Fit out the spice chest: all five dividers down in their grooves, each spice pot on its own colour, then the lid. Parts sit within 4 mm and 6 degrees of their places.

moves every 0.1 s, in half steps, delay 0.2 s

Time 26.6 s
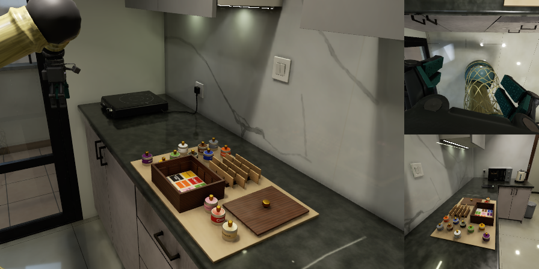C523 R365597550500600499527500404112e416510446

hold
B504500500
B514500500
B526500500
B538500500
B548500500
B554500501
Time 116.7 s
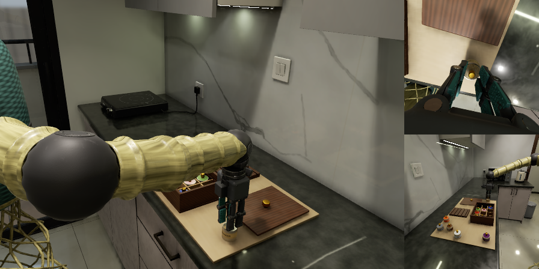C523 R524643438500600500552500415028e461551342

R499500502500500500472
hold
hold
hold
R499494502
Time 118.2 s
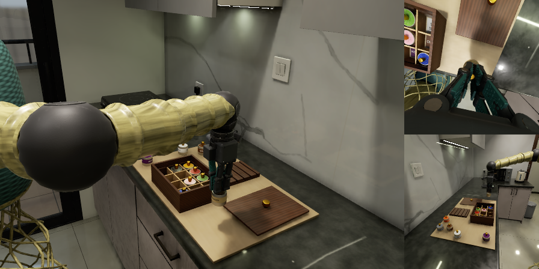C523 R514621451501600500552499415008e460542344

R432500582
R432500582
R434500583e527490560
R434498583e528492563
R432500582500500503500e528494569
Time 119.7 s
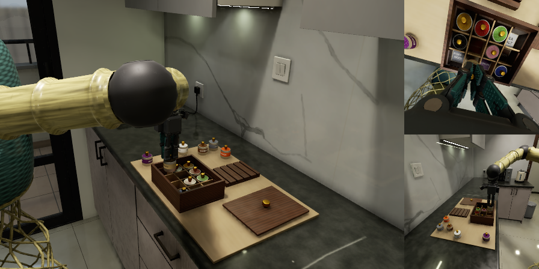C523 R475623499500600499552499415008e477536383

R500536500
R502550501
R500554500
R500554500
R498552499
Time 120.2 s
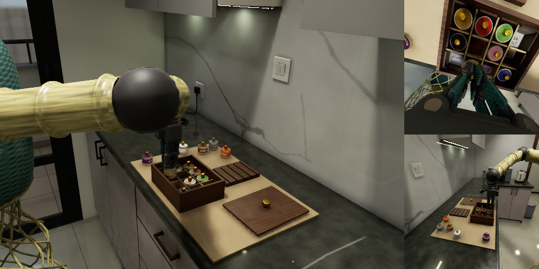C523 R475632499499600499552499415008e478539384

R500538500e506528502
R497524500e503518500
R500510500e501510498
Re500502500
hold
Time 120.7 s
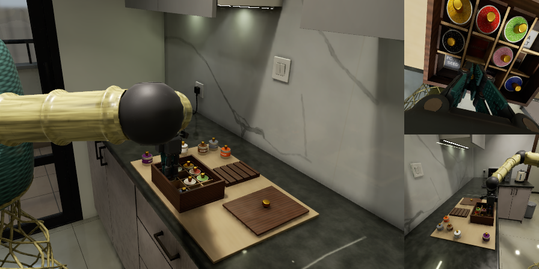C523 R475642499500600499552499415008e479545386

hold
R497500500500500500510
hold
hold
hold
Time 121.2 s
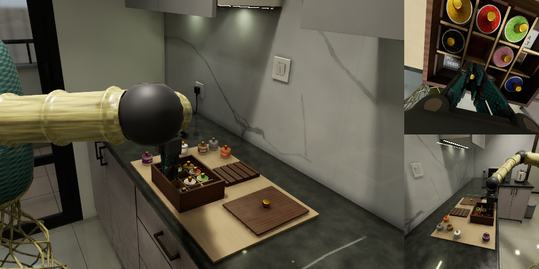C523 R475642499500600499552499415017e479546386

R500486500
R500464500
R492454512
R478460534
R464474561
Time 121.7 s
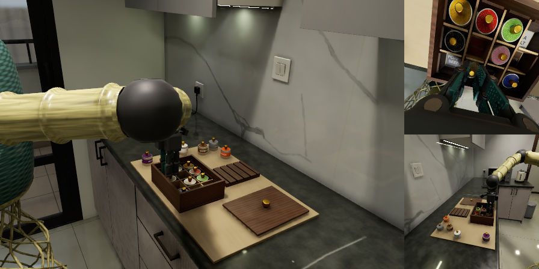C523 R475637499500600499552499415018e479544385

R451486582
R443496591500500500518e513500595
R440500594e510504598
R440500594503500500500e505504602
R440500594e501502601
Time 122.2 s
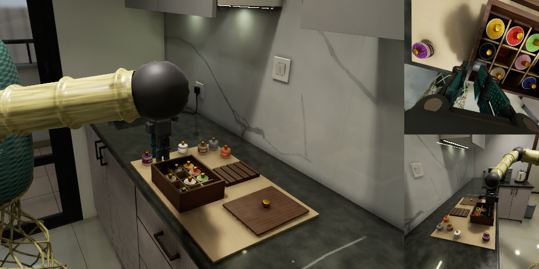C523 R463633518500600499552499415032e481540402

R442502592e498504598
R446506588
R457512569
R475518539
R490516515
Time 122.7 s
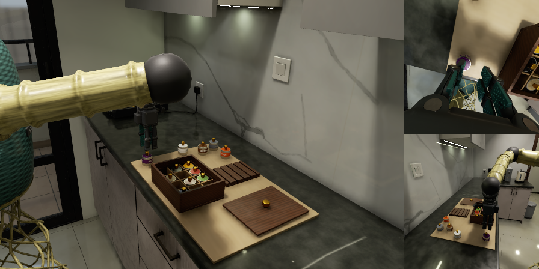C523 R450633541500600499552499415036e481540430

hold
hold
hold
R500514500501498498492
R501528498
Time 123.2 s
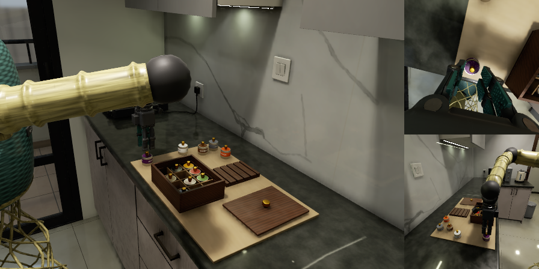C523 R446636546500600500552500415036e481542437

R501532498500500500500
R500530500
R500522500
R500512500
R500504500
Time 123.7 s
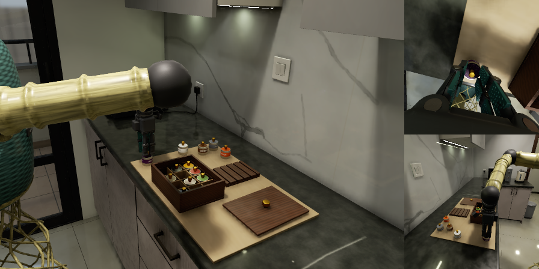C523 R447643546500600500553500415028e481545437

hold
R497500500500500500472
hold
hold
hold
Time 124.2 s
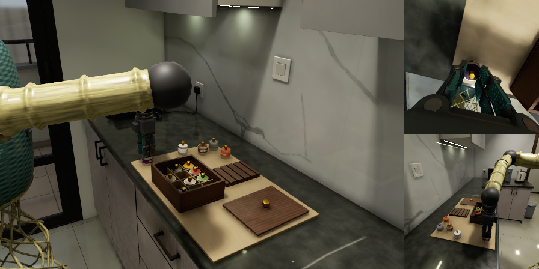C523 R447644546500600500553500415028e481546438

hold
R500498500
R500494500
R500476500
R500452500
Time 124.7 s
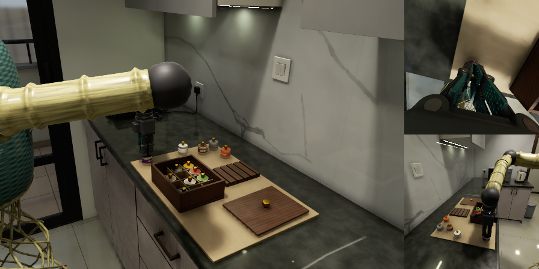C523 R446644546500600500553500415008e481546438

R501422498
R505406491e495456475
R520418467
R535444441
R549470421
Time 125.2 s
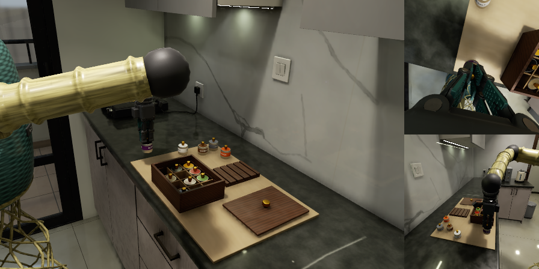C523 R447629545501600500553500415008e480538434

R554490412499500502500
R556500411
R557500412
R556498411
R556498411497500500500e490510404
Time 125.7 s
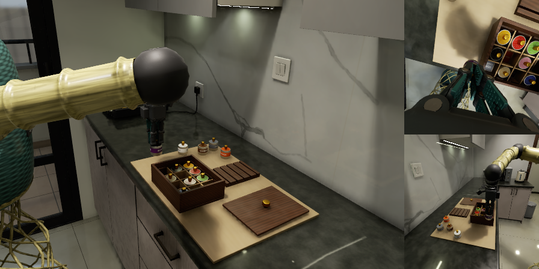C523 R460621525500600500553500415008e481534409

R556500411
R556502413
R552502418
R545504426
R531508448
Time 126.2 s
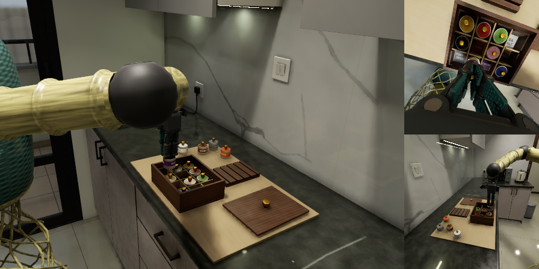C523 R476621498499600500553500415008e477536383

R518510473
R508506491
hold
hold
R499516502
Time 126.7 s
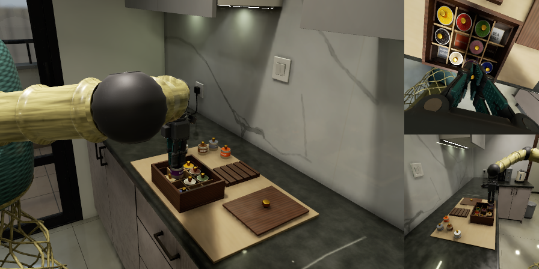C523 R482623488499600499553500415008e474538371

R499536502e506520505
R499550502e508528507
R500554500e508528507
R500556500e508530507
R500552500e506526505
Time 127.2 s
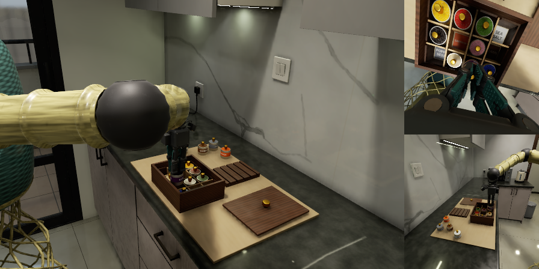C523 R482631488500600499553500415008e475541372

R500538500e505520507
R498524499e503516503
R497510500
hold
hold
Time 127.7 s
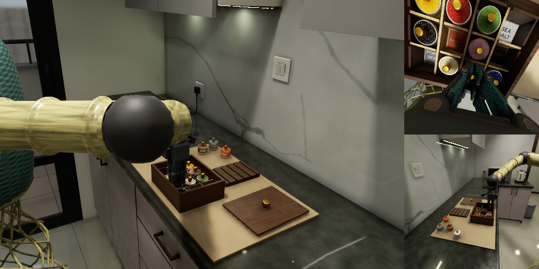C523 R482642488500600499553500415008e476548374

hold
R500500500500500500510
hold
hold
hold
R499488502
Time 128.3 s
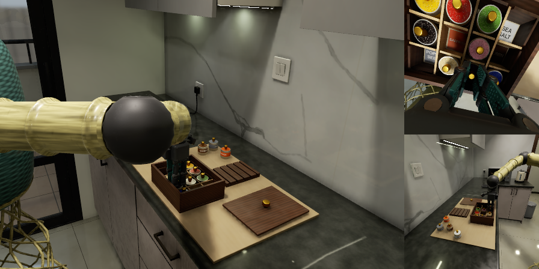C523 R482642488500600499553500415018e476548374

R499466502
R500454513
R498458533
R499472562
R498488588
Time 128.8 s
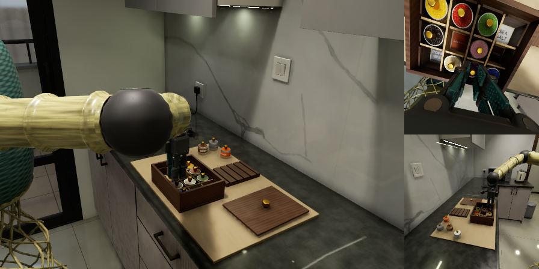C523 R482636489500600500553500415018e476545374

R498496604500500500518e523502602
R497498608e521508602
R498500607
R499500605
R498500604
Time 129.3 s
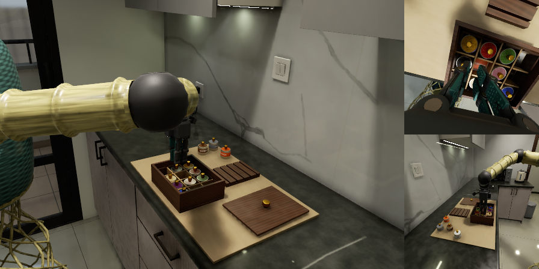C523 R482633512499600499553500415018e481543396

R497498605
R498498607
R499500605
R498502604
R498500604e486516596
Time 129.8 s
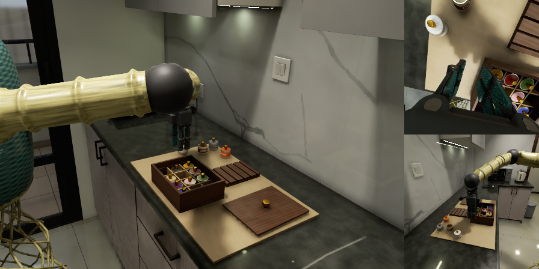C523 R482633543499600499553499415036e483544424

R499502602503500497500e483518593
R499506597e481522587
R500512574e483518569
R500518543e489516541
R503516515
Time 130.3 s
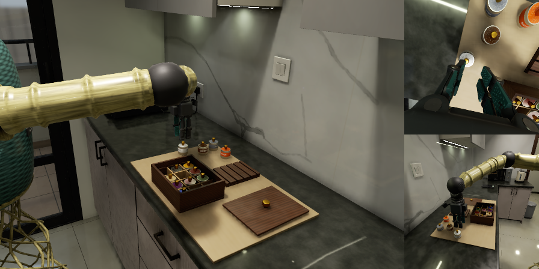C523 R482634570500600499553500415036e479549451

hold
R500500500
hold
hold
R500514500502500501492
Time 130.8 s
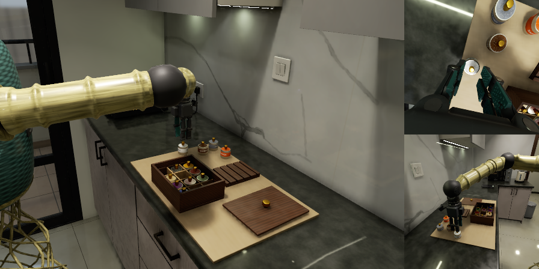C523 R482636574500600500553500415036e477551456

R500528500
R500534500
R500528500
R498520499
R498512499
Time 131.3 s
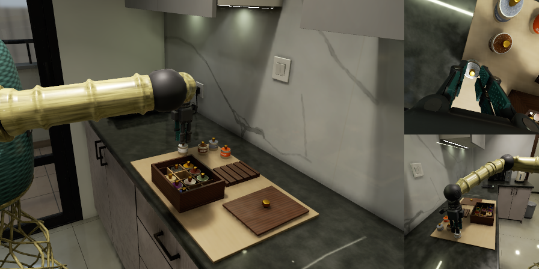C523 R482642574500600500553500415028e477554457

R500506500
hold
R499500502500500500472
hold
hold
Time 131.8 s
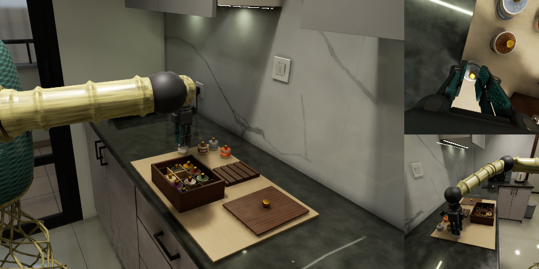C523 R482644574500600500553500415028e478556457

hold
R500494500
R500472500
R500444497
R501414493
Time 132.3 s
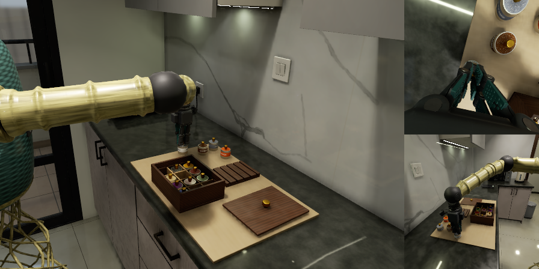C523 R482644574500600500553500415008e478556457

R503400484
R516420453
R528450421
R538478401
R540494392
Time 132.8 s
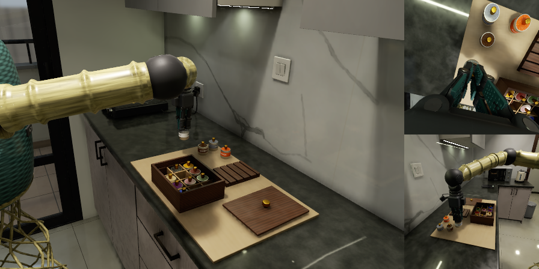C523 R483624569500600501553500415008e478544450

R540500392497500500500
R539500394
R539500394
R540500392
R540500392
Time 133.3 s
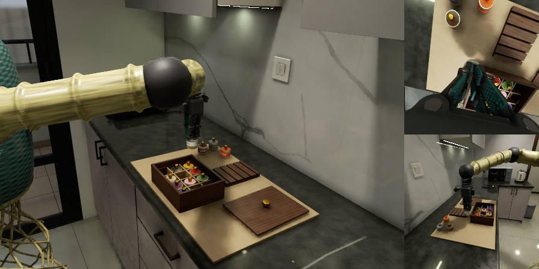C523 R494621538500600500553500415008e482541423

R539500394
R537500395497500500500e491506406
R537500395
R538502398
R534504405
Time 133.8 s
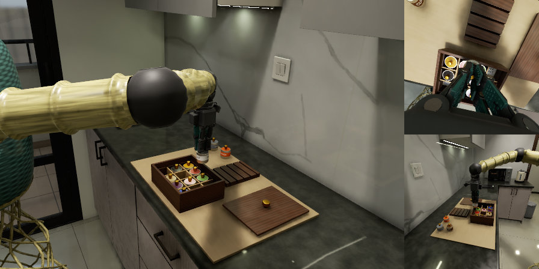C523 R504621509500600500553500415008e481541396

R523508433499500502500
R513512466
R506508490
R500502500
hold
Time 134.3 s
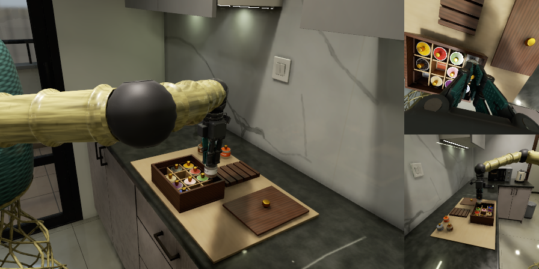C523 R511624491499600499553500415008e477543378

hold
R499516502
R499536502
R499550502
R500554500
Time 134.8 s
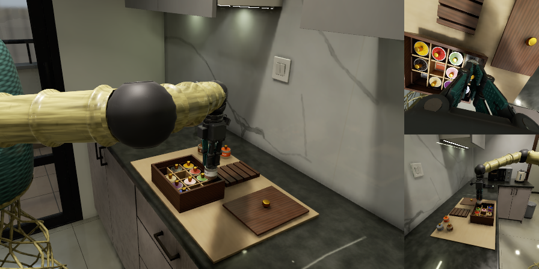C523 R511626491499600499553500415008e477543378

R500554500e504530501
R499552502e504532501
R499540502
R500524500
hold
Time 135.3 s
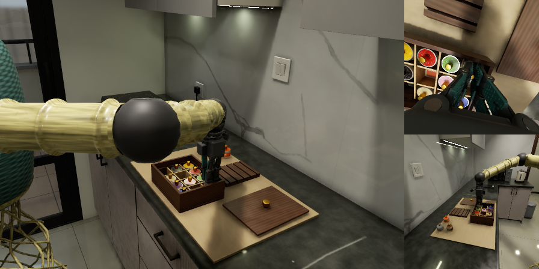C523 R511639491499600499553500415008e478550379

hold
hold
R499500502500500500510
hold
hold
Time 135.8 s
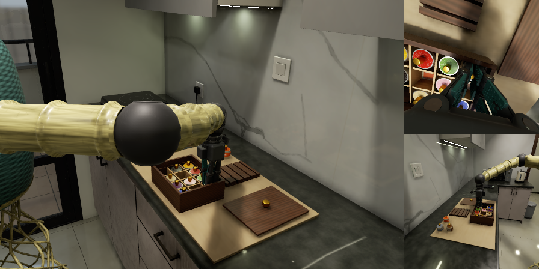C523 R511642491499600499553500415008e479552380

hold
R500496500
R500476500
R500456503
R503452524
R510464550
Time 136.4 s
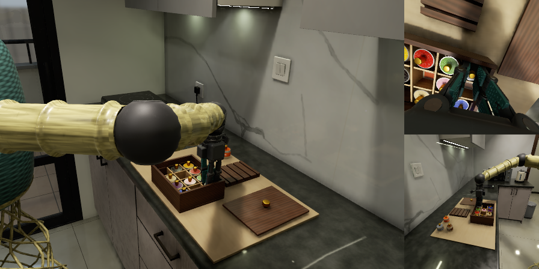C523 R511642491499600499553500415018e479551380

R518480581
R522494600500500500518
R524500607
R524498607e512512603
R524498607e508516604
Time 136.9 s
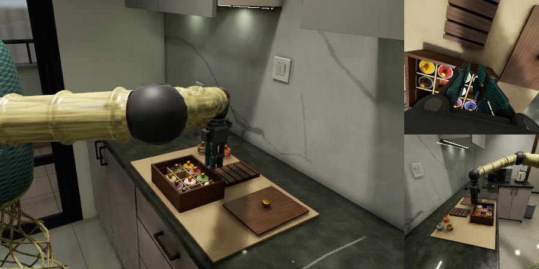C523 R515633506499600499553500415018e482548394

R524500607e502514605
R524502607e498516609
R522500609
R522500609503500497500
R524502607
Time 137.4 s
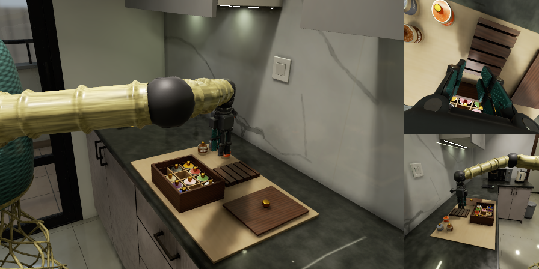C523 R522633535499600499553500415036e484551424

R523504602
R521510592
R515516563
R508518531
R505512507
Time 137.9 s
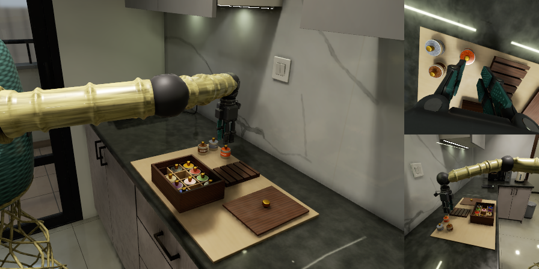C523 R528634563499600500553500415036e478557455

hold
R500502500
hold
hold
R500498500
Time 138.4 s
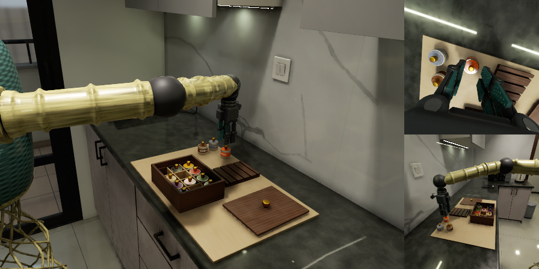C523 R529636567500600500553500415036e477560460

hold
R500498500
hold
hold
R502514501500500500492
R500528503
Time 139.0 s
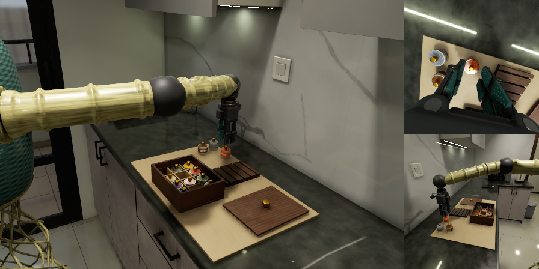C523 R529636567500600500553500415036e477559460

R500534503
R500528500
R498520499
R498512499
R500506500
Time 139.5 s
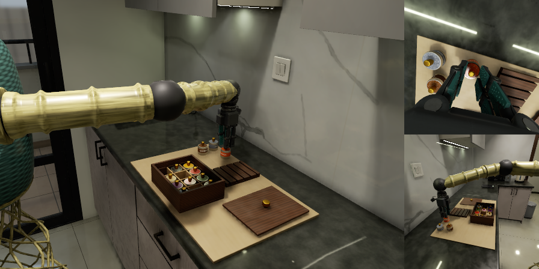C523 R530642567500600500553500415028e477563461

hold
R499500502500500500472
hold
hold
hold
